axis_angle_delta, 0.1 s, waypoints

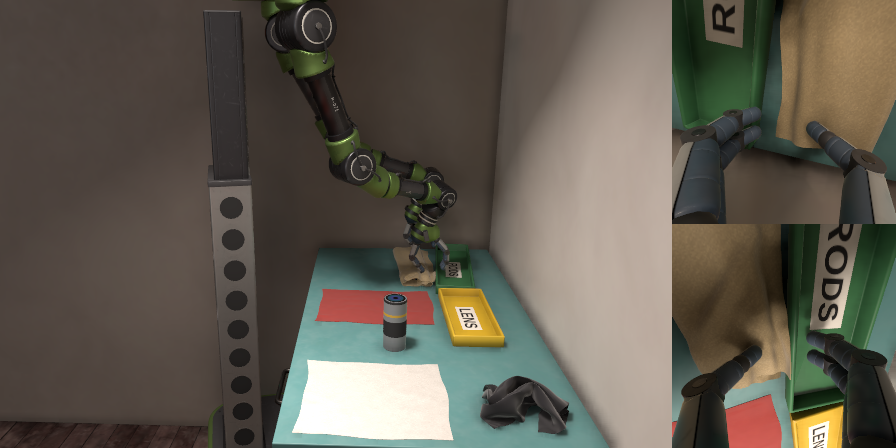R 498 -67 844, 22 -5 -97, 94 -25 23, 49, tips 0 -33 145, 12 33 147, -12 33 147. L 548 148 845, 22 -6 -97, -94 25 -23, 50, tips 0 34 145, 12 -33 147, -12 -33 147. Base. Camera -136 -1674 1491, 19 94 -28, 98 -20 -1

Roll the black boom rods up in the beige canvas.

right position: -1.0 0.3 -0.2; rotation: -0.35 -0.94 0.03 0.7; gripper: 5.0; thumb: 0.0 -0.2 0.0; index: 0.0 0.1 0.0; middle: 0.0 0.0 0.0
left position: -1.0 0.3 -0.2; rotation: -0.35 -0.92 0.17 0.1; gripper: 5.1; thumb: 0.0 0.1 0.0; index: 0.0 0.0 0.0; middle: 0.0 0.0 0.0
base: 0.0 0.0 0.0
